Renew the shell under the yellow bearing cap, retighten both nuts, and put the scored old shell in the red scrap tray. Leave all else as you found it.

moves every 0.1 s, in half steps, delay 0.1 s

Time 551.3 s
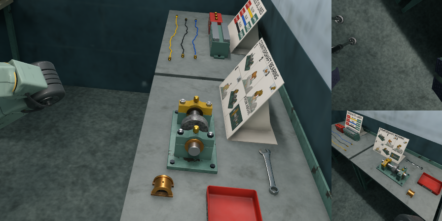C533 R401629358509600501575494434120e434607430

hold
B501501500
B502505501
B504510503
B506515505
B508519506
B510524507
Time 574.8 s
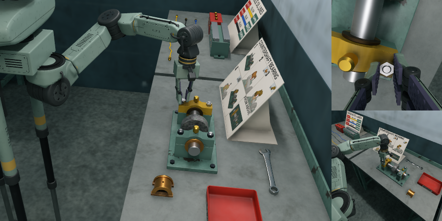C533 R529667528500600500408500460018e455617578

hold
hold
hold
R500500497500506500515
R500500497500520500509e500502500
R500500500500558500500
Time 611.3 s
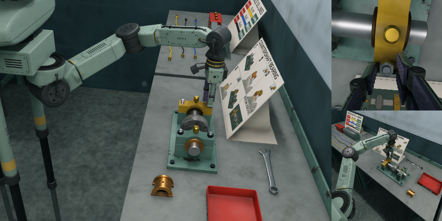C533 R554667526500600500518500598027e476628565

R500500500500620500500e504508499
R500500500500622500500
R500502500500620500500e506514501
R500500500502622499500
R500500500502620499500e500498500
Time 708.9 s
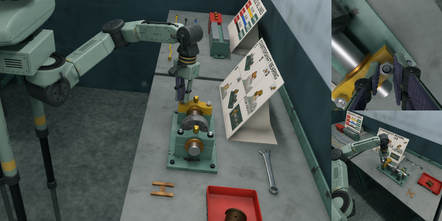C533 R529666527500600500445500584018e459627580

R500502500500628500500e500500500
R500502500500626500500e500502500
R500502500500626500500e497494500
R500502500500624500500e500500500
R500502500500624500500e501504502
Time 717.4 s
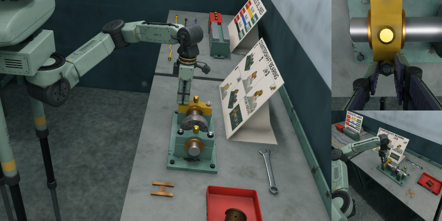C533 R529667527500600500495500400027e460629580

R500500500500404500500
R500498500500384500500e486466496
R500500500500380500500
R500500500500380500500e484462493
R500500500500378500500e491476495
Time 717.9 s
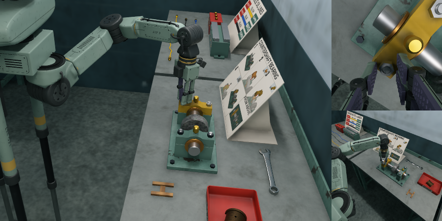C533 R529667527500600500574500433027e457621579

R498498501500380500500e496490498
R500500500500378500500e501504502
R500500500500380500500
R500500500500378500500e499496498
R500500500500378500500e500500500
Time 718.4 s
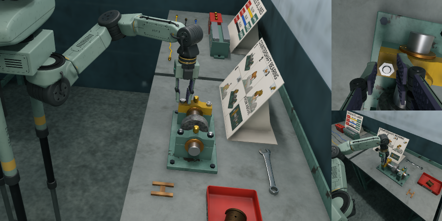C533 R529666527500600500594500534027e456619578

R500500500500380500500e503504500
R500500500500380500500e501506502
R500500500500380500500
R500500500500378500500e501504502
R500500500500378500500
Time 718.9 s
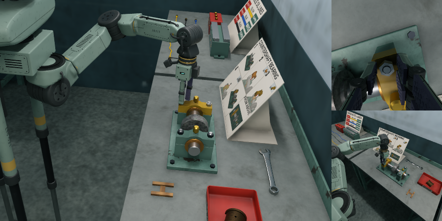C533 R529667527500600500516500599027e456619579

R500500500500378500500e501504502
R500500500500380500500
R500500500500378500500e506508501
R500500500500380500500
R500500500500378500500e501504502
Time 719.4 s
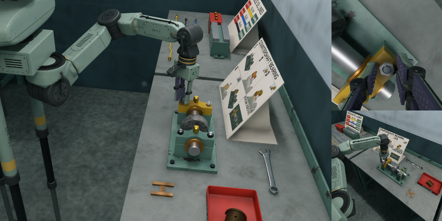C533 R529666527500600500420500560027e456619579

R500500500500380500500
R500500500500380500500
R500500500500388500500e500500500
R500500500500428500500
R500500500500470500500
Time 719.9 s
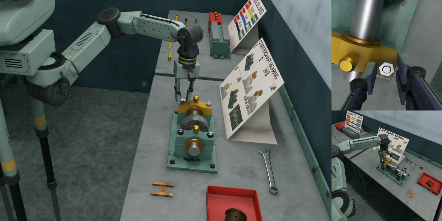C533 R529666527500600500407500463027e456619578

hold
hold
R500502500500504500482
R500502500500508500500
R500500500500516500500
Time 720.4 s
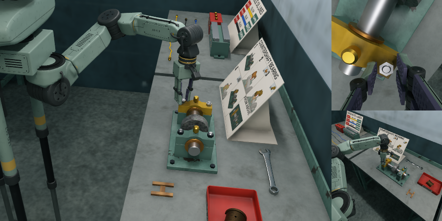C533 R529667527500600500409500459024e456619578

R500498500500530500500
R499498498500564500500
R499500498500598500500
R499500498500614500500e512532505
R499500498500620500500
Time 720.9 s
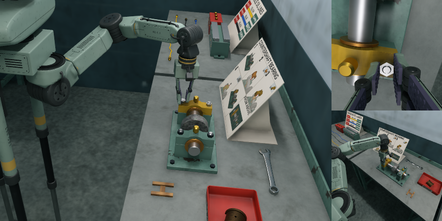C533 R529667527500600500401500511018e458625580

R500500500500622500500e511530504
R499500498498618501500e501506502
R499500498498618501500e498500501
R497500500500618500500e500500500
R497500500500618500500e498500501
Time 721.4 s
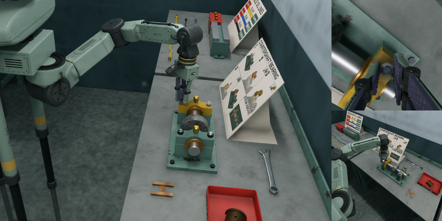C533 R529667527500600500462500592018e459628580

R498500501500620500500e503506500
R498498501500618500500e499494498
R498498501500620500500e499494498
R497500500500618500500e503504500
R500500500501618502500e502498499
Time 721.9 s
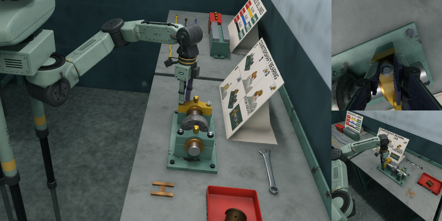C533 R529667527500600500562500578018e459628580

R500500500500620500500e502500499
R498500501500620500500e499496498
R498500501500618500500e500500500
R498500501500618500500e503506500
R500500500500618500500e497494500
